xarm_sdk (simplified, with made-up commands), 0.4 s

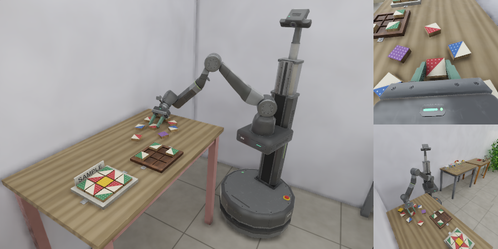R 639 -414 25, 77 27 -57, 32 -95 -1, 49. Base. Camera 1351 738 666, -59 -69 -43, -76 65 1
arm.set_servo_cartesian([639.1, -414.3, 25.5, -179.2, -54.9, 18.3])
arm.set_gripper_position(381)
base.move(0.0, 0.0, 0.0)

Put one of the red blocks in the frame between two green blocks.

arm.set_servo_cartesian([640.2, -412.9, 39.2, -179.0, -54.9, 18.1])
arm.set_gripper_position(300)
base.move(0.0, -0.2, 0.0)
